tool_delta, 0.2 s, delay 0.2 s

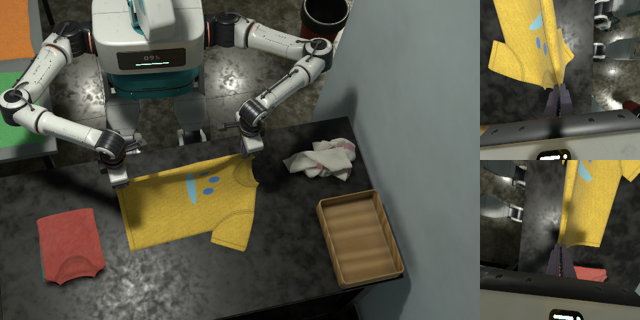R -230 1745 734, 0 100 0, 30 0 -96, 3. L 146 1751 851, 0 100 0, -30 0 96, 4. Base. Camera 1882, 7 90 43, 100 -7 0

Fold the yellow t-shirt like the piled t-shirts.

R503474448501500502497 L496519449499499502497
